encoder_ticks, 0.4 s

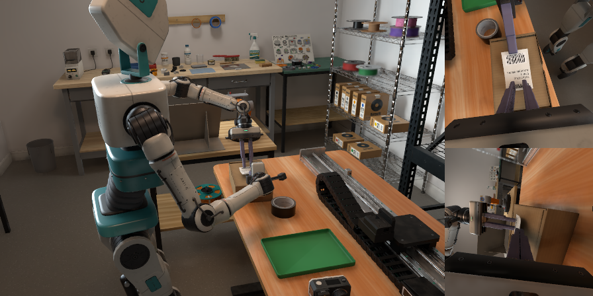R joints 18 15 -26 82 -93 54 17, 509 32 104, 27 91 -31, -8 -30 -95, 0. L joints 80 31 -100 65 -65 66 -81, 535 132 98, -12 -41 -91, -96 28 0, 20. Torso joints 388. Base. Camera -122 -1246 825, 34 86 -39, 93 -38 -3
2250,2218,1750,2984,984,2659,2238,0,2960,2404,909,2792,1303,2803,1129,20,388,0,0,2048

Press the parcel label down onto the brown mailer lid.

2251,2218,1750,2983,984,2661,2239,8,2957,2402,908,2788,1302,2802,1127,20,388,0,0,2048
